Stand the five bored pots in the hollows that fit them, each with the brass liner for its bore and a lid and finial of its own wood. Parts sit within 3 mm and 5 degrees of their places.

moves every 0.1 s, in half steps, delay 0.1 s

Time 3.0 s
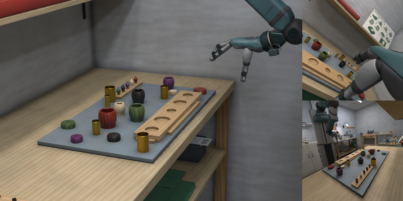C519 R559607633457588520425453546096t515488623i521606624m504606625e550511643

hold
B505500506
B518500520
B534501538
B545502549
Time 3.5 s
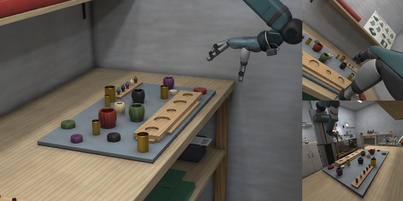C519 R555606633456588519424452543096t515488623i521606624m504606625e547511642

B544502548
R499500499 B533501535
B516500517
hold
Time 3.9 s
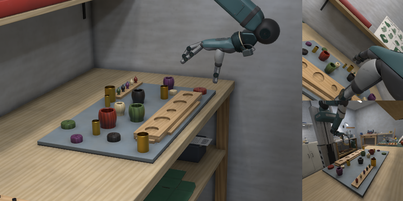C519 R535607630455588513418453534096t515488623i521606624m504606625e525510638

R506498500
hold
hold
hold
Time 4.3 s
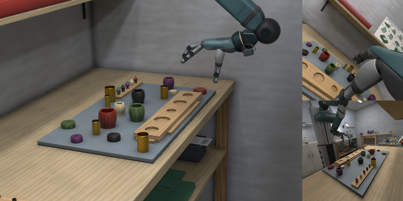C519 R536607630454588513419453534096t515488623i521606624m504606625e526510638

hold
hold
hold
hold
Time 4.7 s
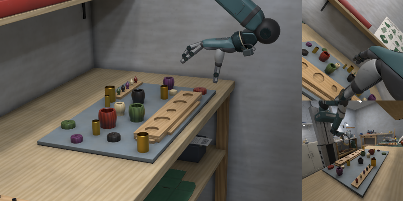C519 R536607630454588513419453534096t515488623i521606624m504606625e526510638

hold
Ri501500500
Ri502500500m501500500
Rm502500500
Rm502500500
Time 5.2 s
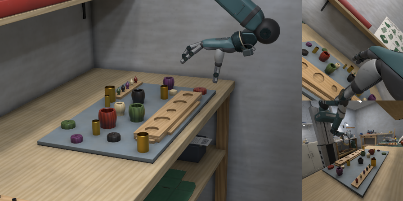C519 R536607630454588513419453534096t515488623i523606624m506606625e526510638

Ri501500500
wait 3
R479498507t500511501i500485501m500488500
R455494518500500497500
R424492529498500490500t500514501i500488500m500488500
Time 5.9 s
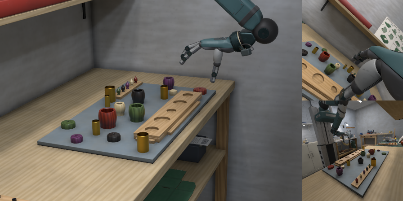C519 R533606631454588513419453534089t515494624i524596626m506600625e526509638

R403490537496500484500t500512500i500490500m500488500
R390492541495498479500t500512500i500490500m500488500
R389494542493498473500t500510500i500496500m500490500
R389500542491498469500t500504500i500497500
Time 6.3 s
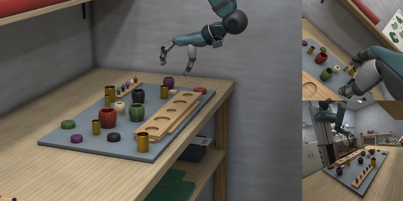C519 R514605638465593510413464534059t515509624i524582626m506584625e524489639

R386506542491498466500t500499500i500499500m500499500
R387512541491498466500t500505500i500495500m500497500
R389516542491498469500t500502500i500499500m500499500
R393522541493498473500t500507499i500497499m500496499
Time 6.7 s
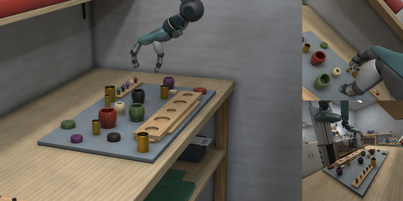C519 R489608648489599503407489535051t515514625i524579626m506580625e526471638

R400524539495498479500t500499500i500501500m500501500
R420522531496498487500m500501500
R445516522498500493500
R469510512t500499500
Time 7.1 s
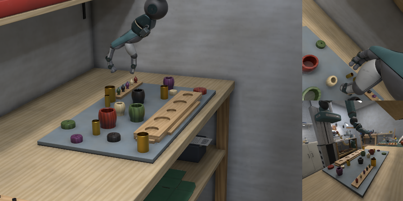C519 R472612654500600500406500534051t515514625i524580626m506580625e525476639

R485506507
hold
hold
R500500500
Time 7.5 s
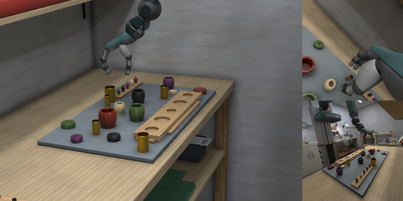C519 R470613655500600500406500534052t515514624i524580626m506580625e525477639

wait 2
R500508500e500508500
R500524500e500524500
R500540500e500540500
R500552500e500552500
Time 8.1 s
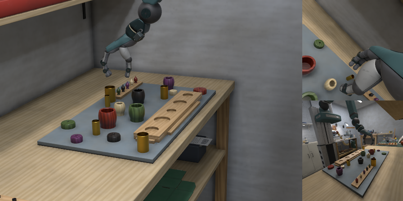C519 R470618655500600500406500534052t515514624i524580626m506580625e525482639

R500558500e499556501
R500548500e500548500
R501544499e500544500
R501542499e500542500
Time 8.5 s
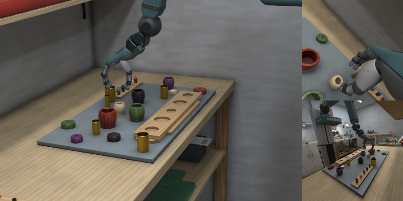C519 R470628655500600500406500534052t515514624i524580626m506580625e525492639

R501540499e500540500
R500534500e500536500
R500524500e503526500
hold
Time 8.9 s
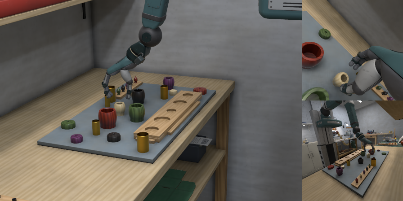C519 R470635655500600500406500534052t515514624i524580626m506580625e525499639

hold
R499498501
hold
hold
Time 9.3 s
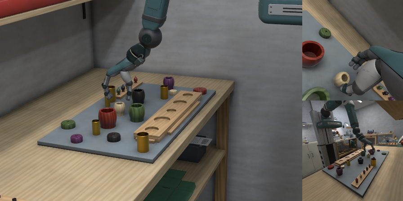C519 R470635655500600500406500534052t515514624i524580626m506580625e525499639

R501518501
R503534500t500501500i500499500
R503540500t500505500i500497500m500498500
R500532500t500501500i500499500m501500500
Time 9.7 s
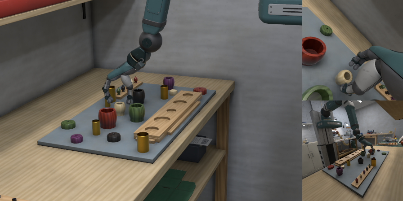C519 R470640655500600500406500534051t515514624i524580626m506580625e525503639

R501526501t500504500i500498500m500498500
R501520501t500504500i500495500m500495500
R500512500
Rt500504500i500494500m500495500
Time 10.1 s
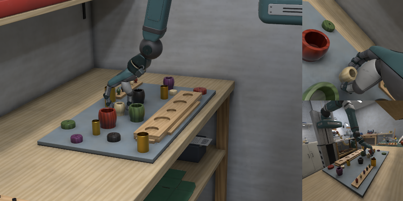C519 R470645655500600500406500534041t515519625i524574626m506575625e524508639

R500502500t500504500i500494500m500495500
Rt500504500i500494500m500495500
Rt500499500i500499500m500495500
Rt500502500i500498500m500499500
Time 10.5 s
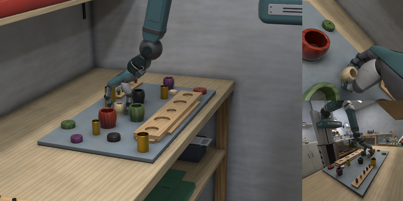C519 R470645655500600500406500534036t515520625i524571626m506570626e524509639

Rt500507499i500496499m500499499
Rt501511498i499494499m500498499
R500498500t501509498i499495499
R500492500t501509498i499494499m500496499
R503482500
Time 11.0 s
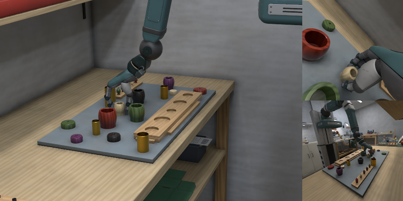C519 R470645655500600500406500534034t515522624i524570626m506571625e524509639

R514462497
R530442495500502500500
R542430494t501510499
R552430492500502500500t501511498i499493498m500496499
